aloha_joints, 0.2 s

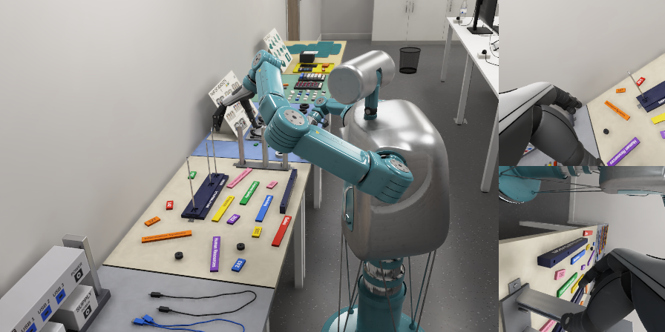R joints 131 125 -122 79 133 -84 -158, 284 -586 126, 76 5 -65, -6 100 0, 30, tips 15 16 124, 16 78 125, 6 44 74. L joints 127 1 -76 79 78 -102 75, 495 -52 456, 0 0 -100, -100 0 0, 96, tips 15 12 123, 21 -106 124, 4 -106 125. Torso joints 265. Base. Camera 363 1263 1005, 7 -88 -47, -100 -4 -6
[2.221, 0.025, -1.325, 1.371, 1.365, -1.774, 1.306, 1.00, 0.015, 0.012, 0.123, 0.021, -0.106, 0.124, 0.004, -0.106, 0.125, 2.293, 2.174, -2.130, 1.378, 2.319, -1.467, -2.765, 0.31, 0.015, 0.016, 0.124, 0.016, 0.078, 0.125, 0.006, 0.044, 0.074, 0.265, 0.000, 0.000, 0.000]

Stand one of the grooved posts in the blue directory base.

[2.221, 0.025, -1.325, 1.371, 1.365, -1.774, 1.306, 1.00, 0.015, 0.012, 0.123, 0.021, -0.106, 0.124, 0.004, -0.106, 0.125, 2.303, 2.167, -2.141, 1.362, 2.323, -1.477, -2.782, 0.32, 0.015, 0.016, 0.124, 0.016, 0.078, 0.125, 0.006, 0.044, 0.075, 0.265, 0.000, 0.000, 0.000]
